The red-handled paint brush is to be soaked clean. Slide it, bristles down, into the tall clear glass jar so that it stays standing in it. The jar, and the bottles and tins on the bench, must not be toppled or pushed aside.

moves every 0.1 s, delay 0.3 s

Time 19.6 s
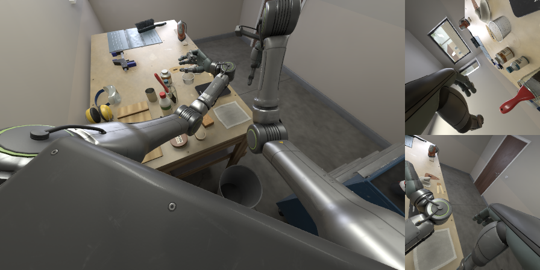C558 R555588387500600500536500593114t518487647i525624648m505625649r485625645l467623622e554599310 L473603426401499484516504401055t518481648i528408649m507408649r488452576l474453570e485612339

hold
hold
hold
hold
hold
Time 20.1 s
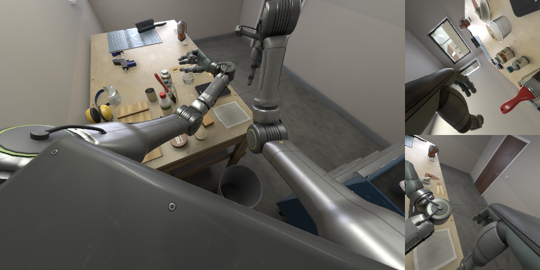C558 R555588387500600500536500593114t518487647i525624648m505625649r485625645l467623622e554599310 L474603426401499484516504401055t518481648i528408649m507408649r488452578l475453571e485612339

hold
hold
hold
hold
hold
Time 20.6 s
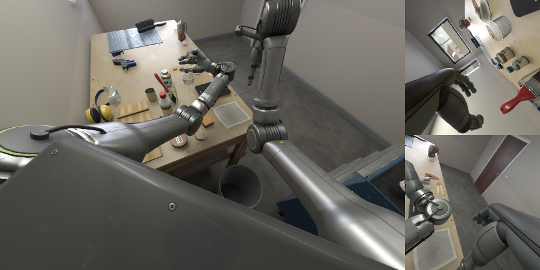C558 R555588387500600500536500593114t518487647i525624648m505625649r485625645l467623622e554599310 L474603426401499484516504401055t518481648i528408649m507408649r488452578l475453571e485612339

done
